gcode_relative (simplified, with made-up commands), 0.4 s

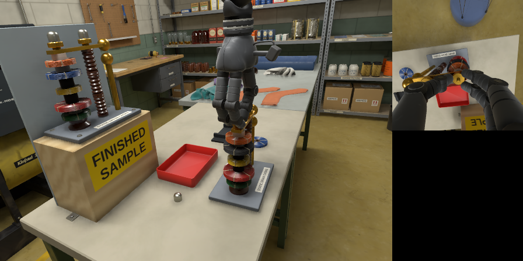R 519 -494 1100, 0 -1 -100, 56 83 -1, 17, tips 0 -21 177, 15 17 178, -15 18 178. Base. Camera 560 31 1306, 11 -91 -41, -99 -8 -8

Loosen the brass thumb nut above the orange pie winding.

G91 G1 X1.4 Y-0.4 Z-0.7 A0.0 B0.4 C42.0 S1.9
